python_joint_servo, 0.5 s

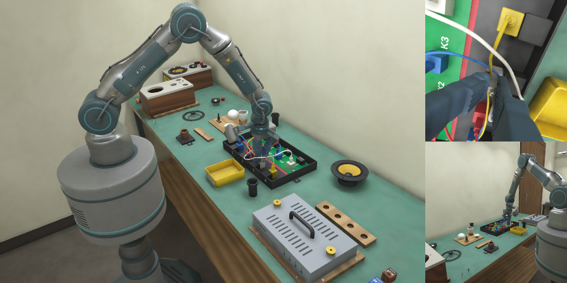R joints 41 48 102 11 32 -119, 457 -340 51, 4 9 -99, -93 37 -1, 10. Torso joints 253. Base. Camera -428 -949 784, 62 60 -51, 65 -75 -10
arm.servo_j([0.719, 0.830, 1.784, 0.188, 0.561, -2.077])
arm.gripper.move(0.010)
torso.move(0.253)
base.move(0.000, 0.000, 0.000)

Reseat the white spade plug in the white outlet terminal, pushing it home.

arm.servo_j([0.720, 0.793, 1.798, 0.185, 0.580, -2.074])
arm.gripper.move(0.000)
